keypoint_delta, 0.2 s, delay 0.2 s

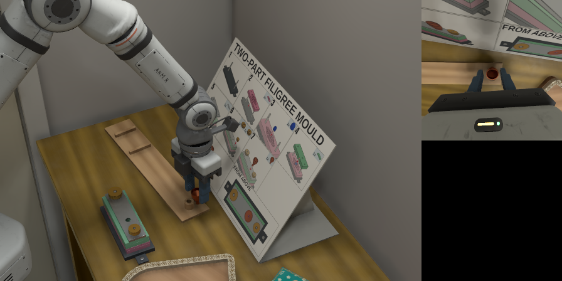R -34 1049 1075, 0 100 0, 62 0 -78, 39. Base. Camera 1093, 0 65 76, 100 0 0

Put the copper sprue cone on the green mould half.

R500500500506500492494500508 B500500500
